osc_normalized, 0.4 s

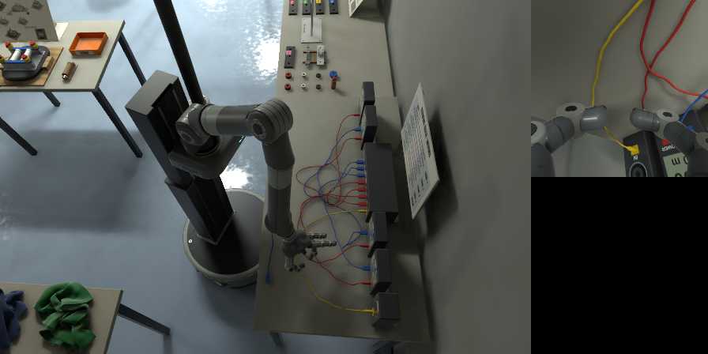R 567 -172 93, 44 -9 -89, 39 92 9, 21, tips 0 -23 158, 30 125 157, 0 21 160, -30 124 157. Base. Camera 731 -588 1507, -30 42 -86, 89 45 -8

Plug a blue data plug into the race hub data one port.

[-0.354, -0.151, -0.025, 0.024, -0.008, -0.452, 0.72, 0.000, 0.000, 0.000, 0.000, 0.000, 0.000, 0.000, 0.000, 0.000, 0.000, 0.000, 0.000, 0.000, 0.000, 0.000]
